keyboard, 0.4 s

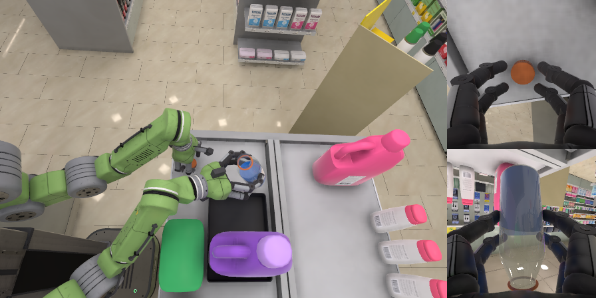R 119 595 223, 87 31 39, -44 12 89, 52, tips 19 -34 146, 18 34 146, -18 31 146, -18 -31 145. L -59 766 318, 10 99 4, -25 6 -97, 41, tips 19 29 146, 18 -28 146, -18 -27 146, -18 28 146. Camera 799, 7 90 43, 100 -7 0

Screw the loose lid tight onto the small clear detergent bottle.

R> x15 L> d1 f18 k2 j5 z5 thumb 0 3 1 index 0 -5 1 middle 0 -5 1 ring 0 4 1
